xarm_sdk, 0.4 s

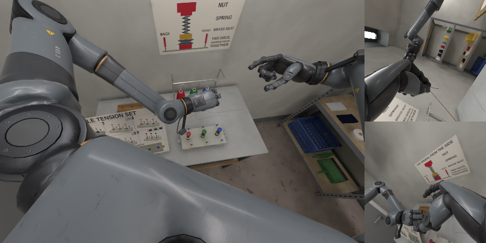R 491 -94 461, -62 71 -31, 75 66 2, 47, tips 17 3 124, 27 89 125, 6 44 75, -13 40 67. L 460 16 324, 75 -25 -61, -23 77 -60, 0, tips 16 -42 124, 24 -50 125, 6 -44 69, -13 -41 61. Base. Head 22 62. Camera 110 23 743, 44 17 -88, 37 -93 0
right.set_servo_cartesian([491.2, -93.9, 460.6, 176.8, -71.7, 134.5])
right.set_gripper_position(415)
right.move_thumb(17.1, 2.8, 123.8)
right.move_index(27.4, 88.8, 125.2)
right.move_middle(5.6, 43.6, 75.1)
right.move_ring(-13.1, 40.2, 66.6)
left.set_servo_cartesian([459.5, 15.9, 323.9, -135.2, 31.4, -136.3])
left.set_gripper_position(0)
left.move_thumb(15.6, -42.1, 124.3)
left.move_index(23.8, -50.4, 124.9)
left.move_middle(5.6, -43.9, 69.1)
left.move_ring(-13.3, -41.5, 61.2)
base.move(0.0, 0.0, 0.0)
head.move(21.7, 62.0)

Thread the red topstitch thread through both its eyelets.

right.set_servo_cartesian([485.6, -61.0, 399.2, 158.2, -59.4, 159.1])
right.set_gripper_position(205)
right.move_thumb(17.0, 19.2, 123.8)
right.move_index(25.7, 69.1, 125.2)
right.move_middle(5.6, 43.6, 75.2)
right.move_ring(-13.3, 40.2, 66.0)
left.set_servo_cartesian([461.8, 37.1, 279.2, -148.0, 18.9, -139.0])
left.set_gripper_position(1)
left.move_thumb(17.2, -47.6, 122.7)
left.move_index(22.8, -44.8, 123.0)
left.move_middle(5.6, -43.9, 69.7)
left.move_ring(-13.2, -41.5, 61.1)
